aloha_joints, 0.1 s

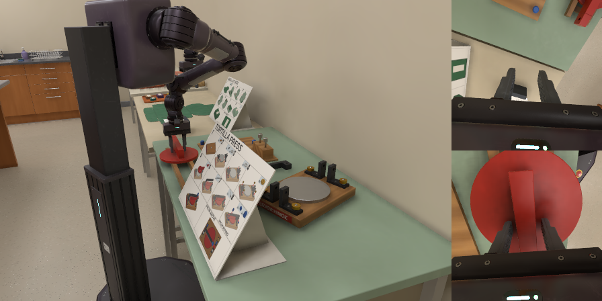R joints 71 -6 -119 96 -66 -22 130, 240 65 872, 0 -1 -100, -89 45 0, 45. L joints 118 44 -125 108 -70 14 -130, 464 219 1099, -1 0 -100, -98 19 1, 35. Torso joints 877. Base. Camera -552 -1057 1396, 65 67 -37, 71 -70 -2
[2.052, 0.765, -2.175, 1.890, -1.226, 0.243, -2.266, 0.32, 1.233, -0.111, -2.080, 1.682, -1.145, -0.384, 2.260, 0.41, 0.877, 0.000, 0.000, 0.000]

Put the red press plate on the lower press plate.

[2.052, 0.764, -2.174, 1.890, -1.226, 0.243, -2.266, 0.32, 1.235, -0.111, -2.078, 1.683, -1.147, -0.383, 2.262, 0.04, 0.877, 0.000, 0.000, 0.000]
